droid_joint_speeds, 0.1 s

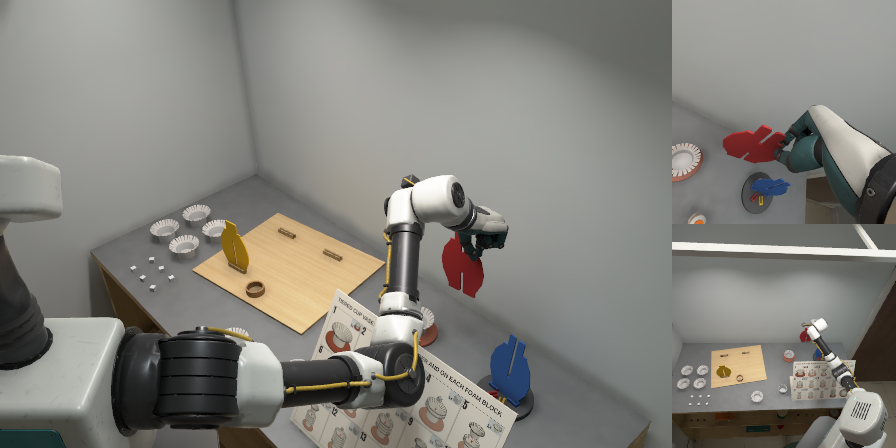R joints 36 42 82 9 -87 39, 516 -593 305, 5 -7 -100, 61 -79 9, 0, tips 15 38 124, 17 51 125, 6 44 69, -10 40 62, -20 38 55. Torso joints 431. Base. Camera -516 -407 1117, 81 7 -58, 4 -100 -6

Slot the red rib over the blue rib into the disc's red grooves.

[0.00, -0.01, 0.00, -0.01, -0.01, 0.00, 1.00, 0.000, 0.000, 0.000, 0.000, 0.000, 0.000, 0.000, 0.000, 0.000, 0.000, 0.000, 0.000, 0.000, 0.000, 0.000, 0.000, -0.082, -0.054, -0.04]
